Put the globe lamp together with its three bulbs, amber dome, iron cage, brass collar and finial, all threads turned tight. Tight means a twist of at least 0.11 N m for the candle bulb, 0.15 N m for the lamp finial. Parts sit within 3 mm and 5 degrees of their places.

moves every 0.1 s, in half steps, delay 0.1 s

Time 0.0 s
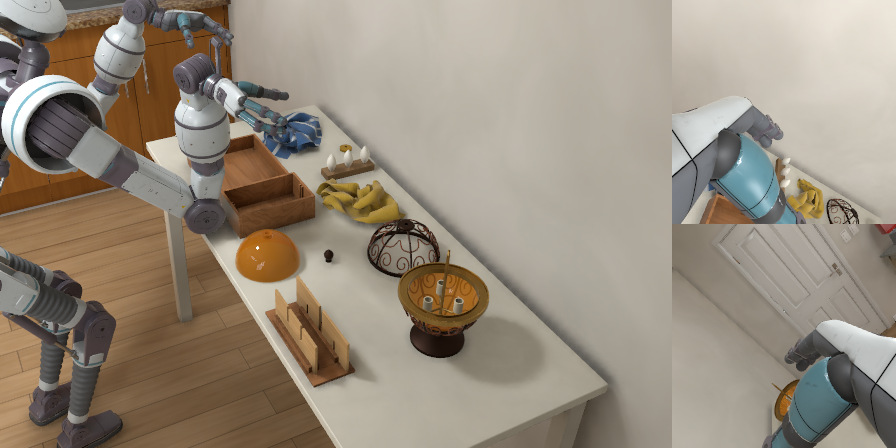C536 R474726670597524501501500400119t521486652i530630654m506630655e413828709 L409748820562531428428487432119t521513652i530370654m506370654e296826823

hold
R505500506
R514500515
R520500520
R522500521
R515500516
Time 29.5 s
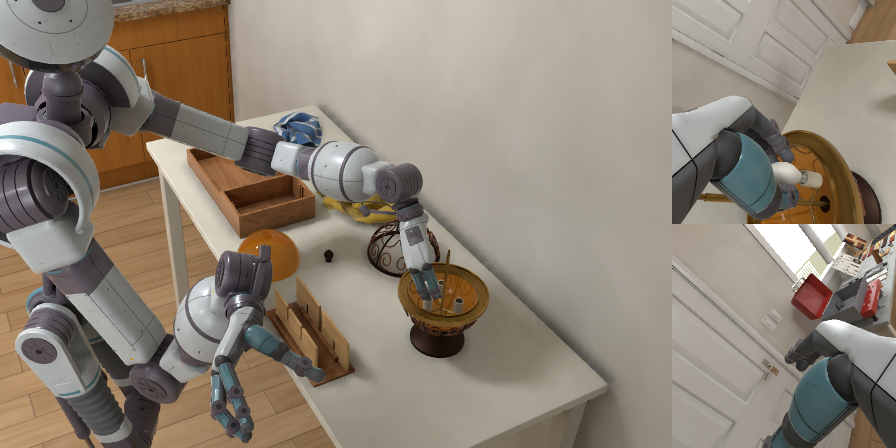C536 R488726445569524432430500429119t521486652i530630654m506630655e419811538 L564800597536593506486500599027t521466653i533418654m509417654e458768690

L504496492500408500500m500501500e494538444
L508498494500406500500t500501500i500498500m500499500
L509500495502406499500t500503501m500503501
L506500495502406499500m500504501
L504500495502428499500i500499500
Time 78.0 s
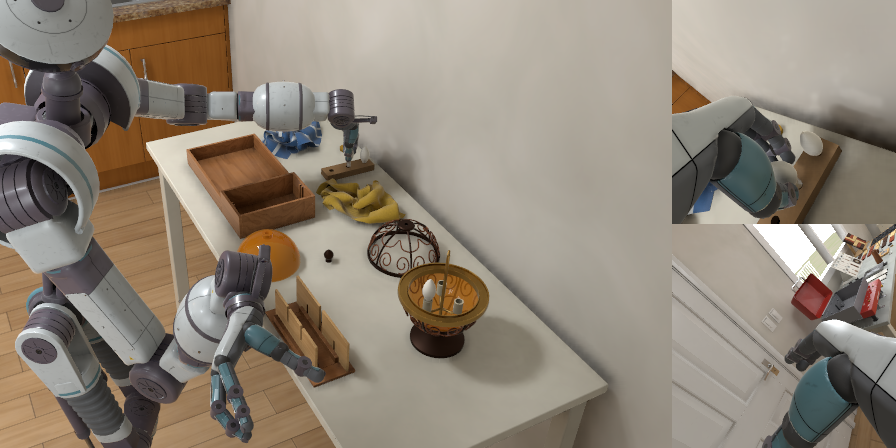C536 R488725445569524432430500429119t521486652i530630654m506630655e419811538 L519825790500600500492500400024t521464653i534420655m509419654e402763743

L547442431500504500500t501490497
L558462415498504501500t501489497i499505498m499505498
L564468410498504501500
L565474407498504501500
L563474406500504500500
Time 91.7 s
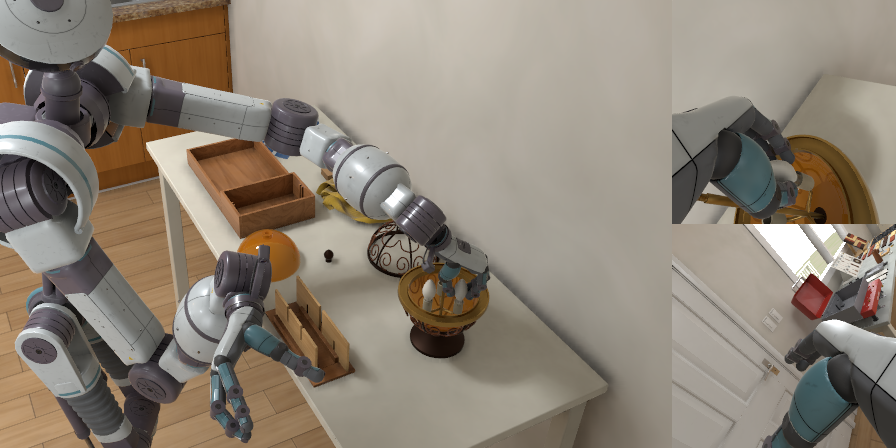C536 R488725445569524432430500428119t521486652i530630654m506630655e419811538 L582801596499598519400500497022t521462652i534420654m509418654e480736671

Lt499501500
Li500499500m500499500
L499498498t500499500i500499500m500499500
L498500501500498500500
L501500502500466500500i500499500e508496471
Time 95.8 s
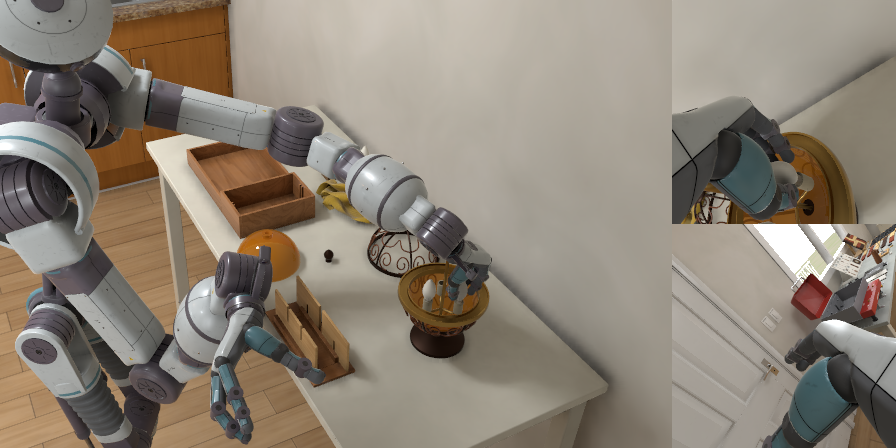C536 R488726445569525432430500429119t521486652i530630654m506630655e419811538 L583800595487599511429499430027t522465653i534419655m509416654e484732646

L497502500504452499500t501494499i499502499m500503499
L496502498504484499500t501487496i499505498m500505498
L497502500502522499500t501485495i499508497m500507497
L498504501500554500500t501486496i499511497m499509497e509510599
L497504502500570500500
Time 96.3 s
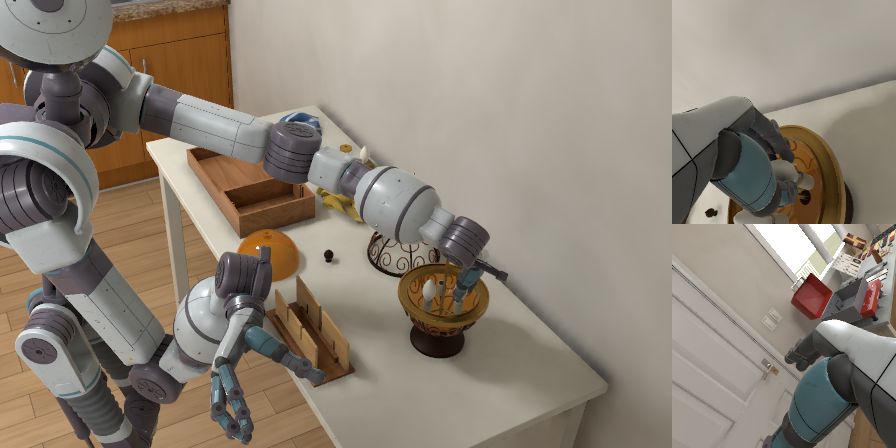C536 R488726445569525432430500429119t521486652i530630654m506630655e419811538 L583800595484598509452500412023t522461652i534419654m509416654e483731631

L497504502499584498500i499509498
L496504501499602498500e490502647
L495502504497616500500
L496502505497620500500e476492640
L498502504497592500500t501493498i499504499m500503499
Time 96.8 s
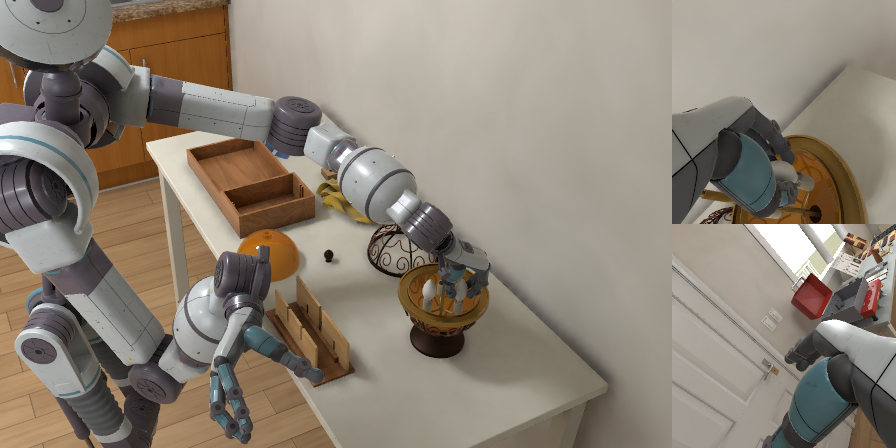C536 R488726445569524432430500428119t521486652i530630654m506630655e419811538 L582800596496598518403500475022t521462652i534421654m508418654e482731665

L501500504497546500500t499500500i500499500m500499500
Lt499501500
Lm500499500
Lt499500500i500499500m500499500
L501500502
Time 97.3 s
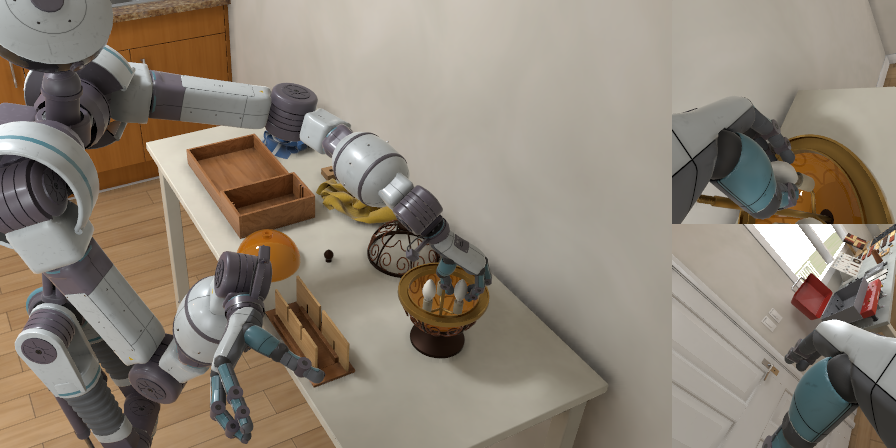C536 R488726445569524432430500429119t521486652i530630654m506630655e419811538 L582801596503598518401500516025t522464653i534419654m508417654e480731677

L501500502500470500500
L503498498500424500500m500501500e517504427
L505498494501392502500t500499499
L507496492501380502500t501501500i499500500m501499500e520500353
L504498495504390502500m501502500e514496351
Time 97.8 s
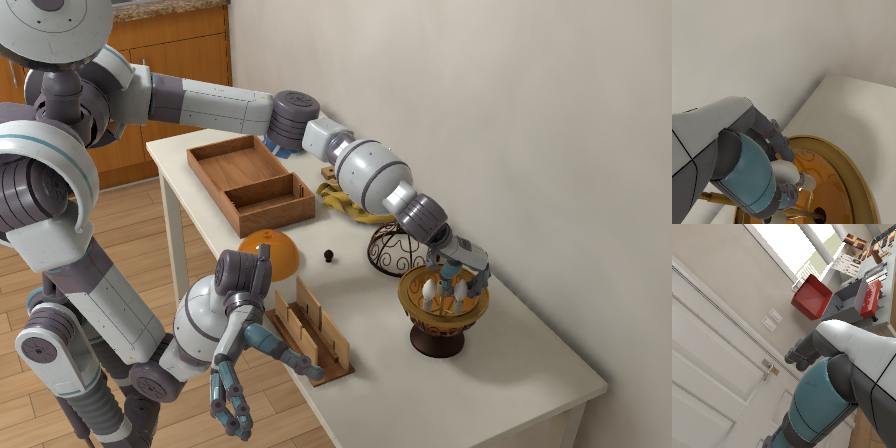C536 R488725446569524432430500429119t521486652i530630654m506630655e419811538 L583800596495599516404499472027t520465653i534418654m508417654e482732665

L502498499504408502500t501502500m501504500
L501502502504422502500t500501500m500499500e499486364
L500502500503436500500t500494499i500503499m500502499e496474380
L499498498504464499500t501486497i499506499m500504498
L499500498504498499500t502483496i499508498m500507497
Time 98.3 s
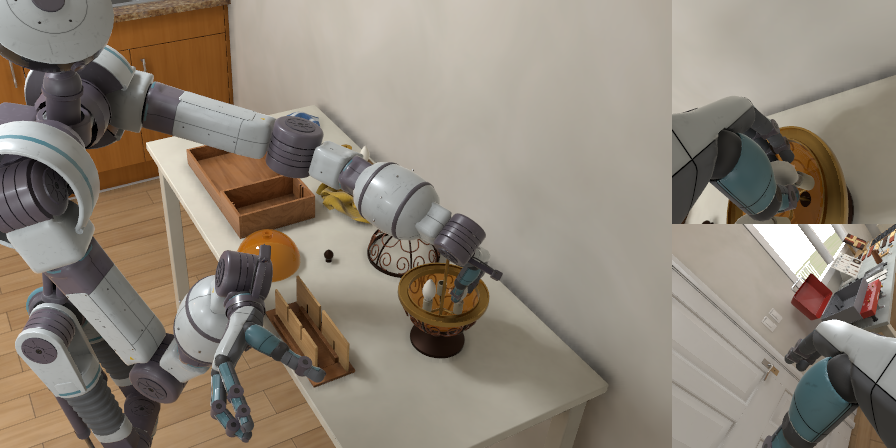C536 R488726445569524432430500429119t521486652i530630654m506630655e420811538 L583800596484598508448498414028t521466653i533418654m509417654e484729632

L497502500502536499500t502487496m499508497
L496504501500562500500t501488497i499509498
L497506502500576500500m500509498
L496506501499592498500m500508498
L496504501499608498500m500507498
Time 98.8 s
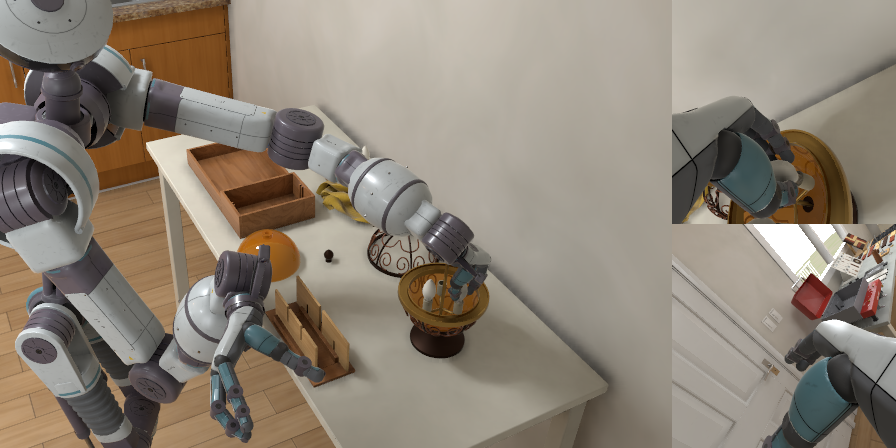C536 R488725445569524432430500429119t521486652i530630654m506630655e419811538 L583800596487598513432500426023t522461652i534419654m508417654e484730646

L495504504497618500500e481494646
L496502505497612500500t501490497i499505498m500505498
L498502504497574500500t501496499i500502499m500502499
Lt499500500i500499500m500499500
Lt499501500
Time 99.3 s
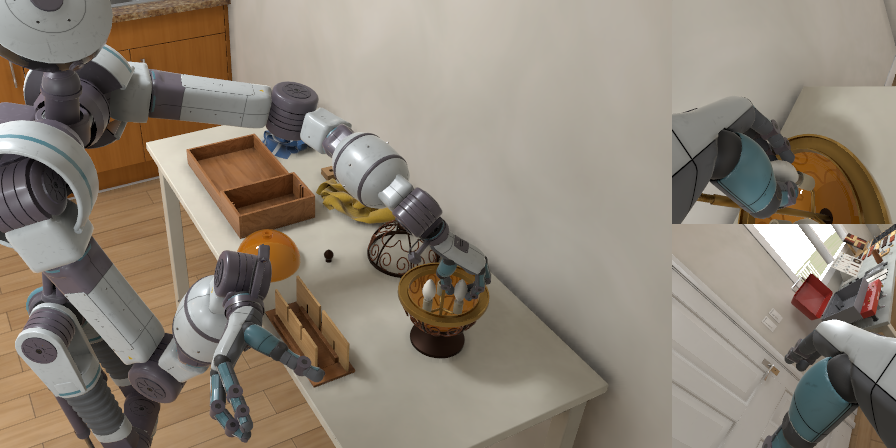C536 R488725445569524432430500428119t521486652i530630654m506630655e419811538 L582801596502598519401500510023t522462652i534419654m509418654e480729676

L503502500498492501500t499501500i500499500m500499500
L504500499498452501500m500499500e513500457
L504496499498410501500i500499500
L506496495501386502500e523504369
L505496494503382500500t500502500i500499500m500501500e517500348
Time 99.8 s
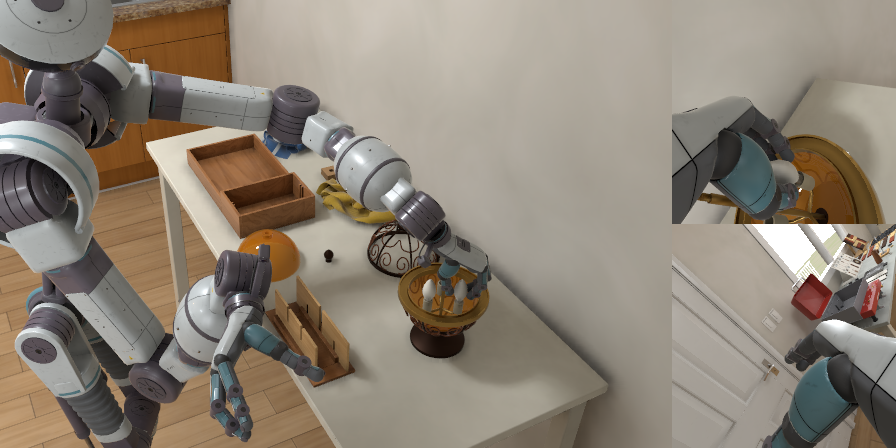C536 R488725445569524432430500429119t521486652i530630654m506630655e419811538 L582801596499599517400500494027t521464653i534418654m509416654e482730669

L505496494503396500500m500504500e509496351
L502500499504414502500
L501502502504426502500t501499500i500501500m500501500
L500500500503448500500t501492498i499504499m500503498
L498498497504476499500t502485497i499507499m500506498
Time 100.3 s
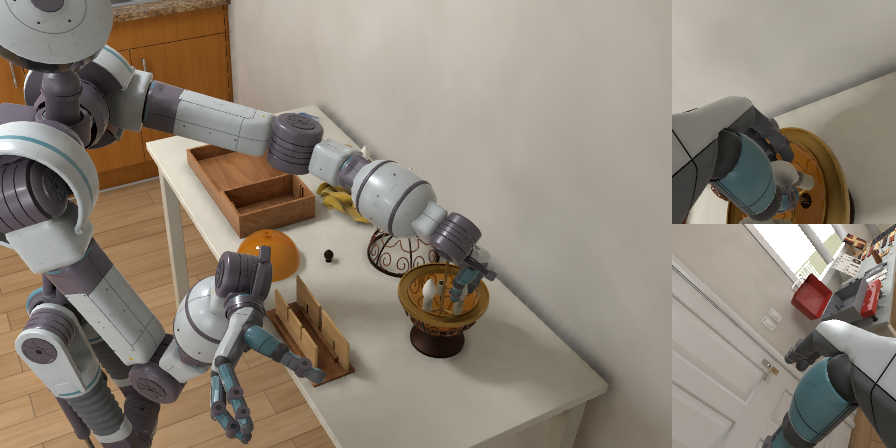C536 R488726445569524432430500429119t521486652i530630654m506630655e419811538 L583800596485598508447499415029t521466653i534417654m509417655e484730635

L499500498504514499500t502485496i499507498m500507497
L499502498502548499500t501489498i499506499
L496504501499568498500t501489497i499508498m500508497e506508616
L497504502499582498500i499507498
L498504501500598500500t501488497
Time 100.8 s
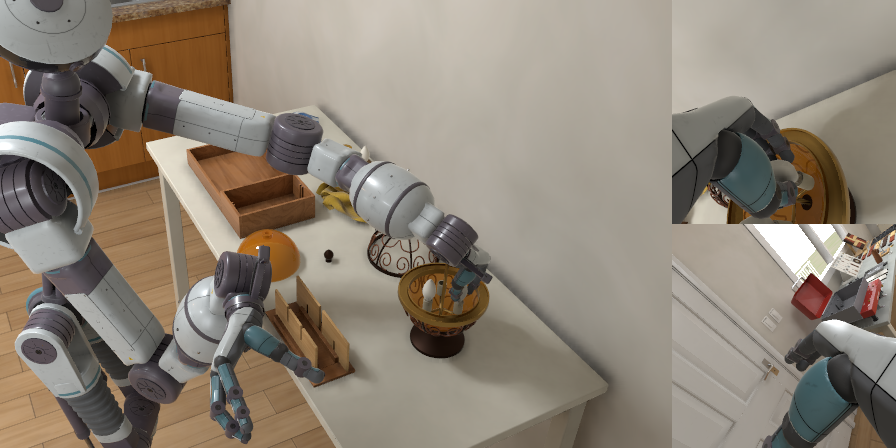C536 R488726445569524432430500429119t521486652i530630654m506630655e419811538 L583800596486598511439500421023t522461652i533419654m509417654e484731642

L496504501500614500500e488496648
L497502502497620500500
L498500504497600500500t501493499i500503500m500504499e480492611
L500500503496554498500t500499500i500501500m500501500
L503500500497496500500t500501500i500499500m500499500
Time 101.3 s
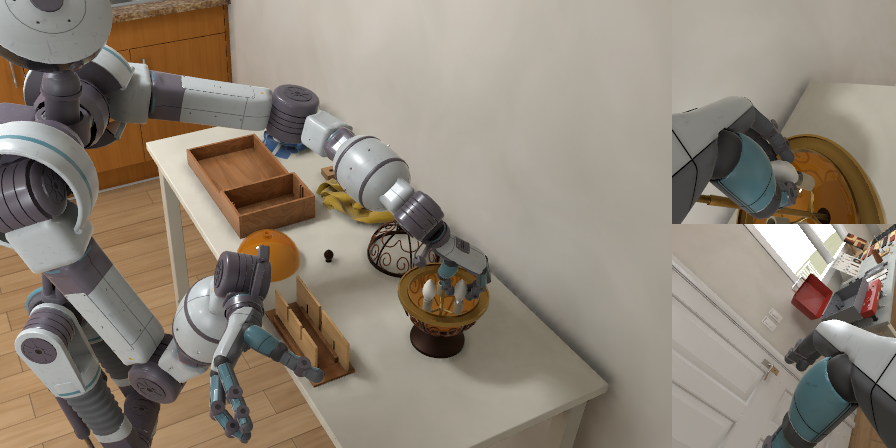C536 R487725445569524432430500428119t521486652i530630654m506630655e419811538 L582801596501598519400500508023t522462652i534419654m509418654e481729675

L506500498497436502500e513504442
L506498495498396501500
L506496495500380500500
L503498498503386500500t500502501i500498501m500502501e515500349
L502498499504404502500t501499500i500499500m500501500
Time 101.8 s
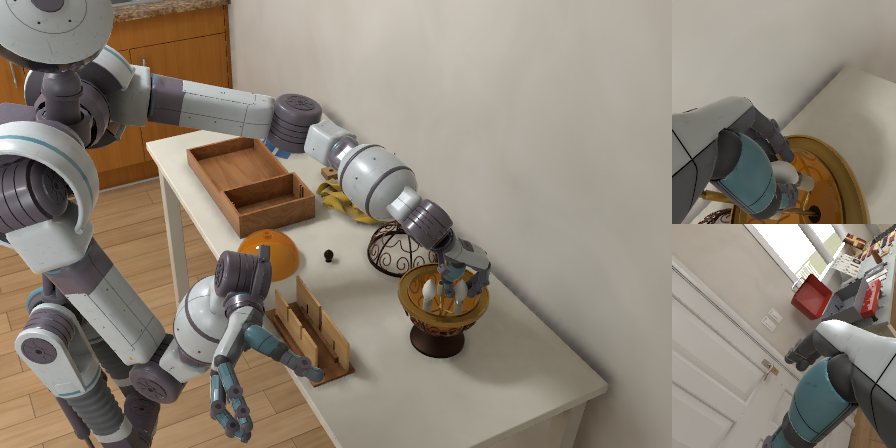C536 R488726445569524432430500429119t521486652i530630654m506630655e419811538 L583800596492599514410499456027t521465653i534418654m509417654e483731659

L504496499504420502500t501492499i499503500m500504499
L502500499503432500500t502485496i499507498m500507497
L499502498503458500500t502484496i499507498m499507497
L499502498503492500500t502485496i499508498m499509497
L500502500502530499500
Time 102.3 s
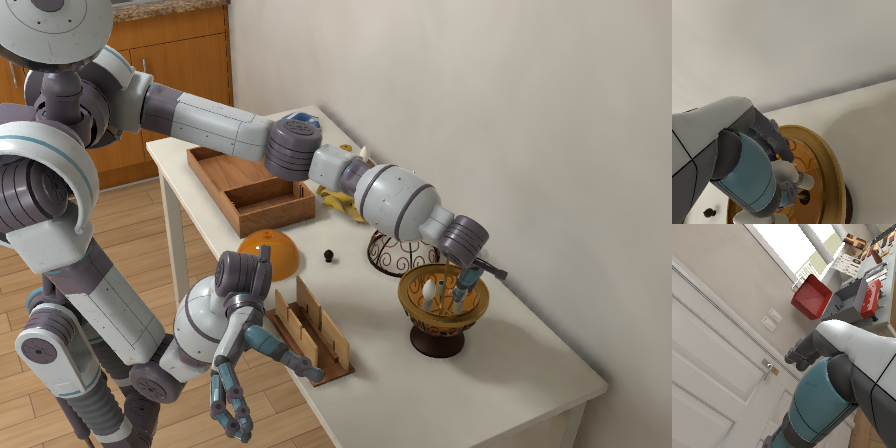C536 R488726445569524432430500429119t521486652i530630654m506630655e419811538 L583800596484598507457499410023t522462652i533418654m509417654e483729629

L497504500502558499500e507510604
L496506501500572500500
L497506502500588500500t501486496
L497504502499606498500e490498647
L497504502497618500500
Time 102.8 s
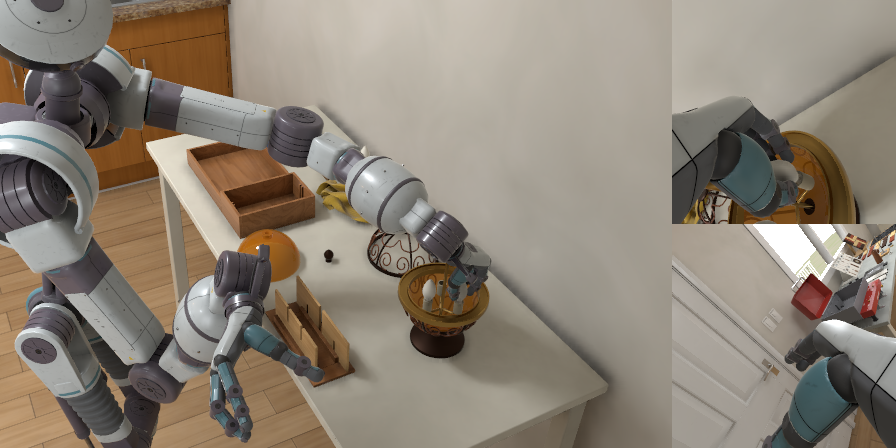C536 R487726445569524432430500429119t521486652i530630654m506630655e419811538 L583800596489598515419501441022t522461652i533419654m508418654e484731651

L496504505497618500500e477490634
L498504504497582500500
L501502502497536500500
L504502499497508500500
hold
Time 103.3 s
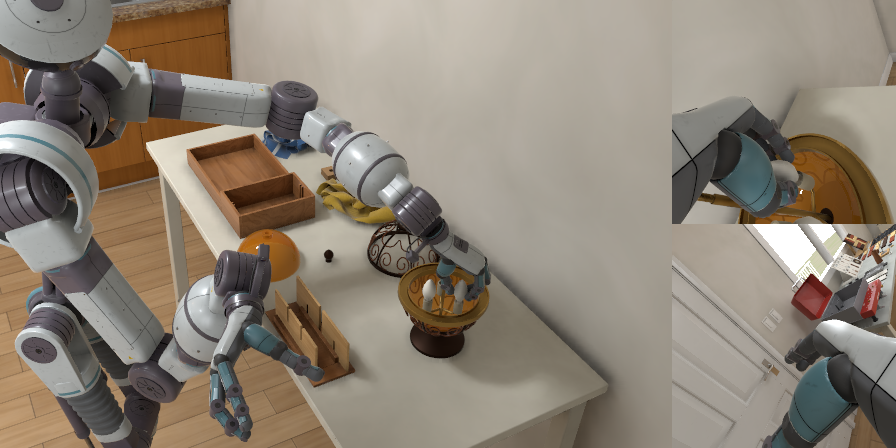C536 R487725446569524432430500429119t521486652i530630654m506630655e419811538 L582801596503598519401500515022t522461652i533419654m508418654e480729677

L503502500t500488497i499506499m500506498
Lt500495499i500502499m500503499
Lt501500500i500499500m500499500
Lt500501500
Li500499500m500499500
